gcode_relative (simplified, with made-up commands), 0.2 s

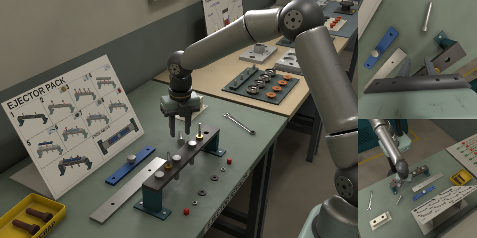R 576 -117 104, 0 -1 -100, -64 -77 1, 37. Camera 11 841 795, 44 -74 -50, -86 -52 1

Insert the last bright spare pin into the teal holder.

G91 G1 X18.4 Y-36.3 Z-18.3 A-0.3 B-0.7 C-11.9 S36.8
